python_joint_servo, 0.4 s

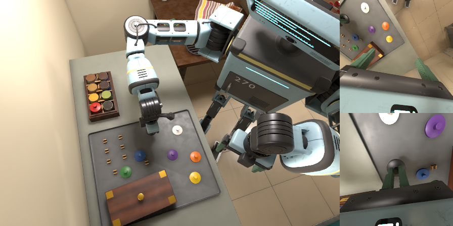R joints 116 58 -112 109 -90 74 -88, 449 -315 81, 0 0 -100, 68 73 0, 14. L joints 124 10 -76 76 -78 109 -110, 480 21 356, 0 -1 -100, 0 100 -1, 110. Torso joints 474. Base. Camera 739 -117 946, -42 -17 -89, -51 86 8
right.servo_j([2.021, 1.018, -1.961, 1.894, -1.576, 1.298, -1.533])
right.gripper.move(0.014)
left.servo_j([2.158, 0.176, -1.328, 1.329, -1.356, 1.908, -1.915])
left.gripper.move(0.110)
torso.move(0.474)
base.move(0.000, 0.000, 0.000)

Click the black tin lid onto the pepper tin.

right.servo_j([2.107, 1.161, -1.914, 1.841, -1.509, 1.429, -1.736])
right.gripper.move(0.000)
left.servo_j([2.154, 0.176, -1.330, 1.327, -1.357, 1.906, -1.917])
torso.move(0.475)
